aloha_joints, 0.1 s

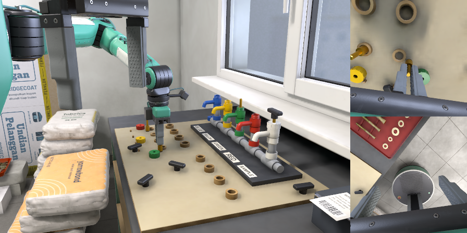R joints 107 23 -89 95 -74 96 -107, 557 -38 344, 0 0 -100, 0 -100 0, 110. L joints 84 102 -109 126 76 -70 68, 327 510 52, -1 0 -100, 65 -76 -1, 8. Torso joints 636. Base. Camera 760 -305 403, -40 87 -28, 91 41 -2
[1.468, 1.772, -1.897, 2.198, 1.326, -1.223, 1.179, 0.07, 1.870, 0.397, -1.549, 1.656, -1.283, 1.682, -1.863, 1.00, 0.636, 0.000, 0.000, 0.000]

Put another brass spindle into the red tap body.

[1.469, 1.772, -1.897, 2.197, 1.328, -1.223, 1.178, 0.00, 1.870, 0.397, -1.549, 1.656, -1.283, 1.682, -1.863, 1.00, 0.636, 0.000, 0.000, 0.000]
